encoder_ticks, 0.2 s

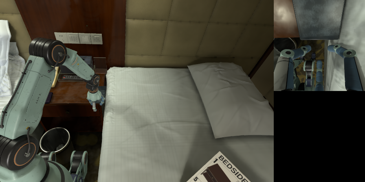R joints 24 35 103 11 30 89, 445 -205 544, -1 0 -100, -52 -86 1, 53, tips 0 -34 146, 30 17 147, -30 17 147. Torso joints 17. Base. Camera -297 -386 1444, 70 -9 -71, -6 -100 7
2319,2450,3219,2169,2388,3055,53,0,-34,146,30,17,147,-30,17,147,17,0,0,2048

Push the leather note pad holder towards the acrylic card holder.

2314,2473,3187,2174,2396,3057,53,0,-35,147,30,17,146,-30,17,146,17,0,0,2048
